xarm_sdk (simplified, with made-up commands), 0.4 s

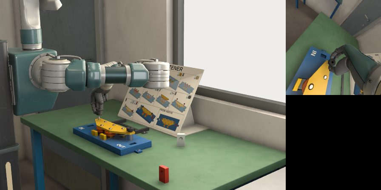R 394 118 100, 0 0 -100, 17 99 0, 23, tips 14 27 124, 24 65 126, 6 65 125, -10 43 56, -22 42 51. Base. Camera -572 -1427 602, 60 76 -23, 78 -62 -2
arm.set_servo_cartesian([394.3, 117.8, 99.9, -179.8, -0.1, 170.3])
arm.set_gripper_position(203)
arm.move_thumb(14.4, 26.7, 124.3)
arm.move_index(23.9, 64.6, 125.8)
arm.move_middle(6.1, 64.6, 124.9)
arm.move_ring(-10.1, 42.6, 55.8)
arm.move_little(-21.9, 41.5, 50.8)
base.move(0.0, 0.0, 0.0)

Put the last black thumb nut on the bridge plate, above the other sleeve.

arm.set_servo_cartesian([395.3, 117.2, 96.8, -179.8, -0.1, 170.3])
arm.set_gripper_position(70)
arm.move_thumb(15.8, 42.4, 120.5)
arm.move_index(22.7, 54.9, 123.0)
arm.move_middle(5.5, 58.8, 122.9)
arm.move_ring(-10.3, 42.8, 55.7)
arm.move_little(-21.5, 41.5, 50.7)
